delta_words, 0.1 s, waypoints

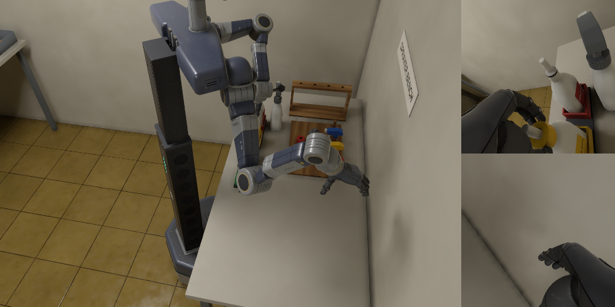R 321 919 754, 0 100 0, 99 0 14, 96, tips 15 -12 123, 21 106 124, 4 106 125, -13 107 122, -28 104 102. L 82 1133 1404, 0 100 0, 36 0 -93, 34, tips 15 -21 125, 24 -70 125, 6 -70 126, -10 -43 56, -22 -42 51. Base. Camera 1331, -2 71 71, 100 3 0

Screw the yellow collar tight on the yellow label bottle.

R right 0t500500500r500500500 L down 1 ccw 8 open 10t500506500i500494500m500493500r500501501l500500501
